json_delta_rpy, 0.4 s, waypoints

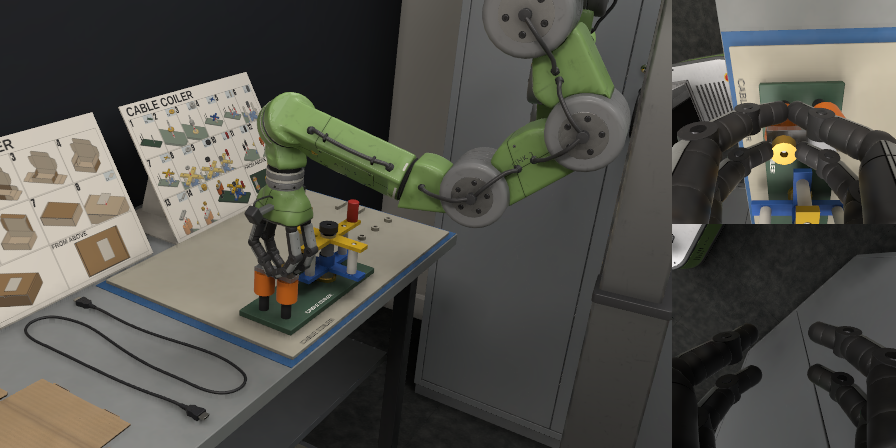R 117 -613 160, 0 1 -100, 65 -76 0, 36, tips 18 -26 147, 18 26 147, -18 26 147, -18 -26 147. L 420 202 124, 0 0 -100, 98 -19 0, 0, tips 18 9 143, 18 -4 141, -18 -15 145, -18 16 146. Base. Camera -95 1259 737, 34 -85 -41, -91 -40 7

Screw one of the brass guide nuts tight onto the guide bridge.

{"right": {"position": {"x": 0.3, "y": 0.1, "z": 0.0}, "index": {"index_x": 0.0, "index_y": -0.1, "index_z": 0.2}, "middle": {"middle_x": 0.0, "middle_y": 0.3, "middle_z": 0.3}, "ring": {"ring_x": 0.0, "ring_y": 0.3, "ring_z": -0.1}}, "left": {"position": {"x": 7.0, "y": -3.5, "z": -0.1}, "rotation": {"roll": 0.1, "pitch": -0.2, "yaw": -27.1}, "thumb": {"thumb_x": 0.0, "thumb_y": -1.6, "thumb_z": -0.7}, "index": {"index_x": 0.0, "index_y": 1.9, "index_z": -0.9}, "middle": {"middle_x": 0.0, "middle_y": 13.3, "middle_z": -5.1}, "ring": {"ring_x": 0.0, "ring_y": -14.2, "ring_z": -5.4}}, "base": {"forward": -0.1, "left": 0.0, "turn_left": 0.0}}
